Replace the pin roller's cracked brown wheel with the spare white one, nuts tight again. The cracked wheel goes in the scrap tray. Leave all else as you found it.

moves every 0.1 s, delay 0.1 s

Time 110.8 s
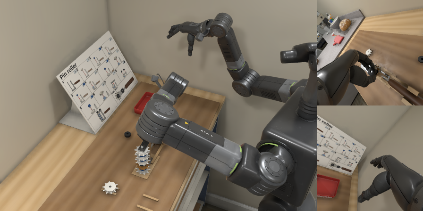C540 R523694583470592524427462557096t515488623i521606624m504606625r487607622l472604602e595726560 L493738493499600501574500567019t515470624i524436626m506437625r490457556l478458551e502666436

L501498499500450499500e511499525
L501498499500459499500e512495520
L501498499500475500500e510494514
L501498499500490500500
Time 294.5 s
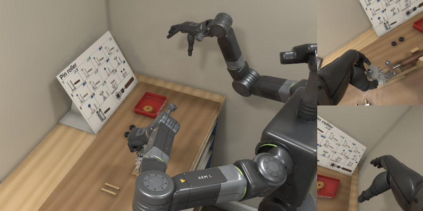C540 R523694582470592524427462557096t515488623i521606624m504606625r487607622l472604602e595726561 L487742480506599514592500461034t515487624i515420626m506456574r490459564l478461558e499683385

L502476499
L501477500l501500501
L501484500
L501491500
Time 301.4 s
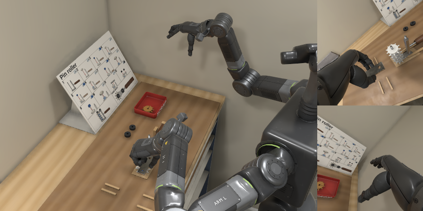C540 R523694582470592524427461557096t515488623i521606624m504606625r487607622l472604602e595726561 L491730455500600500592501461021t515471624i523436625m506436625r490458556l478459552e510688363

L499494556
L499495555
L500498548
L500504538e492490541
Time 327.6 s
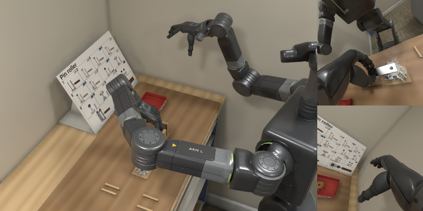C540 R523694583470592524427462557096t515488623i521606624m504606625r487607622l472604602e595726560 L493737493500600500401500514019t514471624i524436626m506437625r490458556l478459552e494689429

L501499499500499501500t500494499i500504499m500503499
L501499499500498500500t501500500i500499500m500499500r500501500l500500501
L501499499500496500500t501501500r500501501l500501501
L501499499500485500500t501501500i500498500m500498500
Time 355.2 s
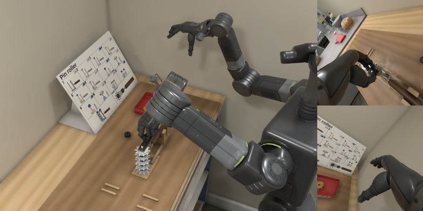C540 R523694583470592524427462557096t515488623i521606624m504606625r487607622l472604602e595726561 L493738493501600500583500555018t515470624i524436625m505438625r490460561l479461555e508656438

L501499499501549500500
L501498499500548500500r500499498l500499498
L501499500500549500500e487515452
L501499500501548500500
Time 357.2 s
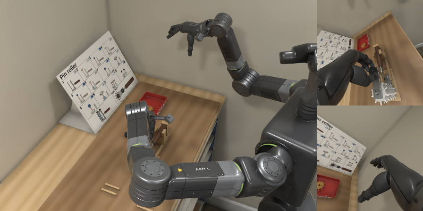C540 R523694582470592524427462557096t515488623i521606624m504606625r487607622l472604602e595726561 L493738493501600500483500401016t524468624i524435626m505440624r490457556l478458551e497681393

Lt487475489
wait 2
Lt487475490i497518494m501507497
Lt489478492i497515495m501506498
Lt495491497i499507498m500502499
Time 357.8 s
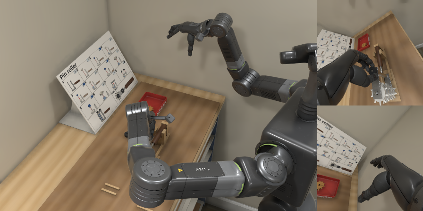C540 R523694582470592524427462557096t515488623i521606624m504606625r487607622l472604602e595726561 L493738493500600500487500401016t521469624i525435626m505440624r490457556l478458551e497681393

Lt501500500i500499500m499500500
Lt501501500m500499500
Lt500501500i500499500m500498500
Lt499502500i500498500m501497500
Lt498504500i500496500m500494500r500500501
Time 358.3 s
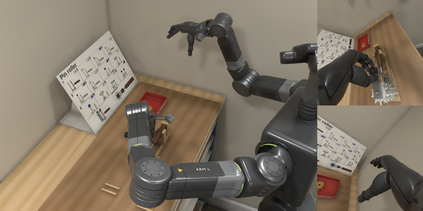C540 R523694582470592524427462557096t515488623i521606624m504606625r487607622l472604602e595726561 L493738493500600500486500401020t523471624i525433626m505439624r490457556l478458551e497681393

Lt495510500i499491500m501486501r500501502l500500503
Lt494509500i499494500m501485501r500502506l500501504
Lt495506500r500501504l501503504
Lt497502500m501498500r500502506l501502505
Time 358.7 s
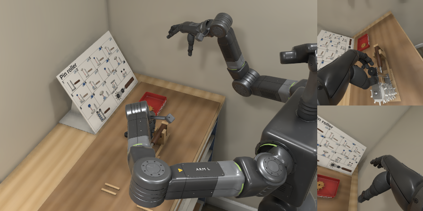C540 R523694582470592524427462557096t515488623i521606624m504606625r487607622l472604602e595726561 L493738493500600500486500401038t519479624i524426626m505427625r490458558l478459553e497681393

Lt498500500m500502500r500501505l500500503
Lm500503500l500500503
hold
L501498500r500500501
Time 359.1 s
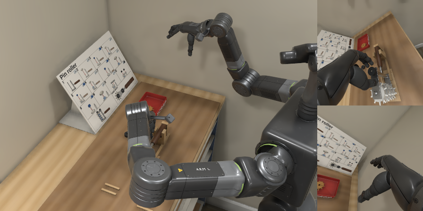C540 R523694582470592524427462557096t515488623i521606624m504606625r487607622l472604602e595726561 L493738493500600500486500401041t515481624i524426626m506425625r490460565l478460558e497681393

L501491500500496500500l501500501
L501482500500490500500
L500477503500485501500
L497476507500483501500
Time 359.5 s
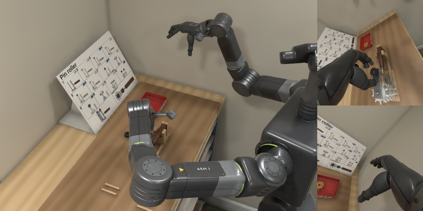C540 R523694582470592524427462557096t515488623i521606624m504606625r487607622l472604602e595726561 L493734493501600500494500400040t515481624i524426626m506426625r490460566l479461559e497679392

L494482512500482500500e503481510
L491491515500481500500
L488498519500481500500
L486500523500481500500
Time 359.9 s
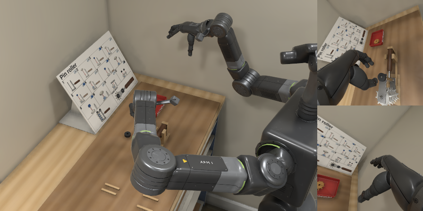C540 R523694582470592524427462557096t515488623i521606624m504606625r487607622l472604602e595726561 L489728498500600500520500402040t515481624i524426626m506426625r490460566l479461559e499672395

L485501525500481501500
L484501525500481501500
L484501525500481501500e502489533
L484501525500481500500e504489535
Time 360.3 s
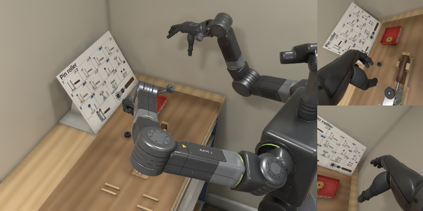C540 R523694582470592524427462557096t515488623i521606624m504606625r487607622l472604602e595726561 L482729508500600500546500411040t515481624i524426626m506426625r490460566l479461559e498668407

L485501525500481501500
L485502523500481501500
L486503521500481501500
L488506519501481500500
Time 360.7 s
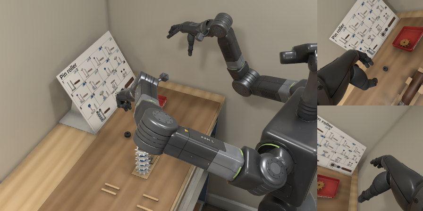C540 R523694583470592524427462557096t515488623i521606624m504606625r487607622l472604602e595726561 L475730518500600500568500427040t515481624i524426626m506426625r490460566l479461559e500665421

L490509516501481501500
L491512514500481501500
L493516512500481501500
L494519509500481500500
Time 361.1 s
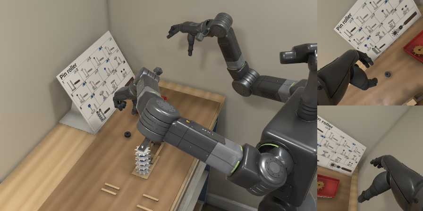C540 R523694583470592524427462557096t515488623i521606624m504606625r487607622l472604602e595726561 L471735525500600500585500447040t515481624i524426626m506426625r490460566l479461559e502666433

L496523506500481500500e502517523
L498526503500481500500
L500528501500481501500
L501529499500481501500
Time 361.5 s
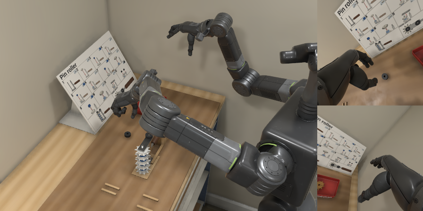C540 R523694583470592524427462557096t515488623i521606624m504606625r487607622l472604602e595726561 L469745527500600500596500472040t515481624i524426626m506426625r490460566l479461559e503672443

L501529499500481500500
L501529499500481500500e503527519
L501526499500483500500e501530516
L501522499500486500500e501530513
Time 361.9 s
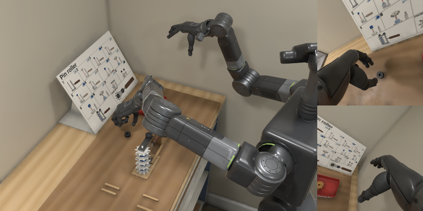C540 R523694583470592524427461557096t515488623i521606624m504606625r487607622l472604602e595726561 L469757527500600500600500499040t515481624i524426626m506426625r490460566l479461559e504680452

L500512499500492500500e501518506
L501503499500497501500e501508505
hold
hold
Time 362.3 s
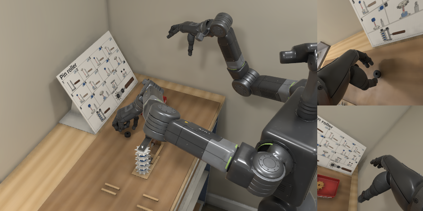C540 R523694583470592524427462557096t515488623i521606624m504606625r487607622l472604602e595726561 L469762527500600500600500509040t515481624i524426626m506426625r490460566l479461559e504688455

hold
L500499499
hold
L500499498
L500499498
hold
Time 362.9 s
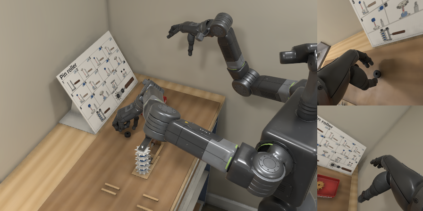C540 R523694583470592524427462557096t515488623i521606624m504606625r487607622l472604602e595726561 L469762527499600500600501509040t515481624i524426626m506426625r490460566l479461559e504688455

L500499499
hold
hold
L501507499
L501515499500499499500e500515503
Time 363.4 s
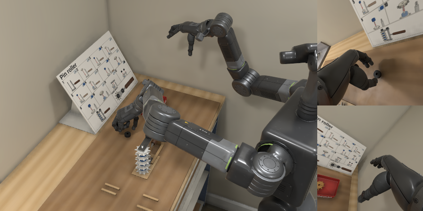C540 R523694583470592524427462557096t515488623i521606624m504606625r487607622l472604602e595726561 L469762527499600500600501509040t515481624i524426626m506426625r490460566l479461559e504688454

L501520499e499522501
L501517499
L501511499
hold
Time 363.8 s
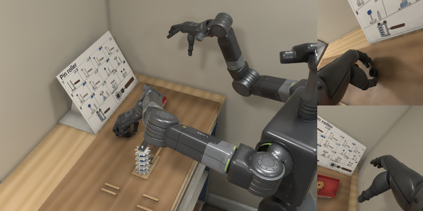C540 R523694583470592524427462557096t515488623i521606624m504606625r487607622l472604602e595726561 L469770527500600500600500510040t515481624i524426626m506426625r490460566l479461559e504694455

hold
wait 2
Lt500495500i500507499m500505500
Lt500489500i500513499m500511500
Lt500489500i500513500m500512500
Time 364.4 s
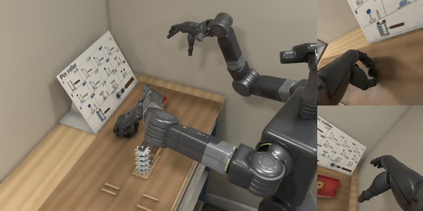C540 R523694583470592524427462557096t515488623i521606624m504606625r487607622l472604602e595726561 L469770527500600500600500510039t515480624i524427626m506426625r490460566l479461559e504695455

Lt500489500i500512500m500512500
Lt500499500i499500500m500500499
Lt501493497i499503498m500501498r500500499l500500499
Lt502485495i498505497m500503497r500500497l500500497
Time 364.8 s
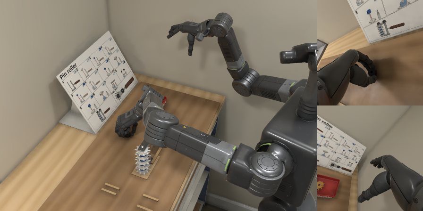C540 R523694583470592524427462557096t515488623i521606624m504606625r487607622l472604602e595726561 L469770527500600500600500510021t515473625i525437626m506437626r490460566l479461559e504695455

Lt502482494i498509497m500507497
L500493499r500500497
L500483499i498511497m500508498r500500497l501499498
L500468499500498500500l501499498
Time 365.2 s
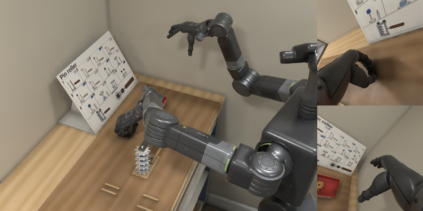C540 R523694583470592524427462557096t515488623i521606624m504606625r487607622l472604602e595726561 L469770527500600500600500510020t515470624i524436625m506436624r490460563l479461557e504695455

L501454499500497500500t501490498i499508498m500505499r500500497l501499498
L501445498500497500500r500500497l500500498e501472497
L501442498500497500500l500500498e504469498
L503444492500496500500t501488497r500499497l500500498
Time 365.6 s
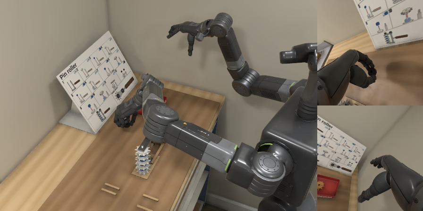C540 R523694583470592524427462557096t515488623i521606624m504606625r487607622l472604602e595726561 L469753527500600500599500513020t515472624i524436625m506437625r490460560l479459554e504686453

L507449483500496500500l500499498
L512460469500496500500
L516474456500496500500t502486496i499508498r499499499e490477461
L519486448500496500500t502484495i499509497m500506497l500499499
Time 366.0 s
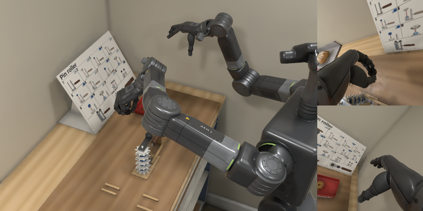C540 R523694583470592524427462557096t515488623i521606624m504606625r487607622l472604602e595726561 L472733521500600500598500518020t515472624i524436625m506437625r491459557l479459552e503674446

L520493444500496500500t502482495i499510497m500507497r499498499
L521496443499496499500t502483495
L521497443499496499500i498510497e494493453
L520498448499496499500e497494457
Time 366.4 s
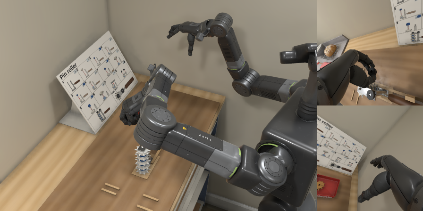C540 R523694582470592524427462557096t515488623i521606624m504606625r487607622l472604602e595726561 L479729499499600501597501524019t515471624i525437625m507437625r490457556l478458551e499669427

L518501455499496500500
L513507467
L507514481499498499500
L503514492t502486496i498509497m499505498
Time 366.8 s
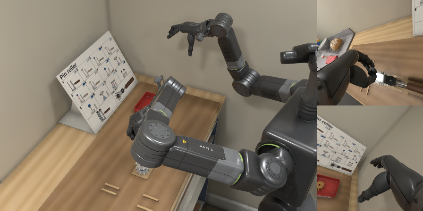C540 R523694582470592524427462557096t515488623i521606624m504606625r487607622l472604602e595726561 L486729481499600500596501528019t515471624i524437625m507437625r490457556l478458551e498668412

L502508498t502489497i498507498m499504499
hold
hold
L502499499t501488497
